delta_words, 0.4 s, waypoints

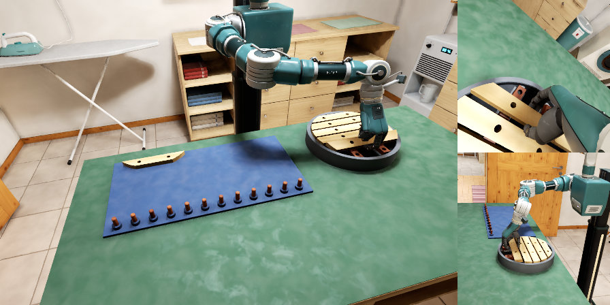R 435 518 720, -6 95 30, 22 31 -93, 31, tips 15 23 124, 23 68 126, 6 69 125, -10 42 56, -22 42 51. Base. Camera 586, -2 61 79, 100 4 0

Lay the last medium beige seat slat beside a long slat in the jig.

R down 2 away 1 open 1t500499500i500501500m500501500r500500500l500500500
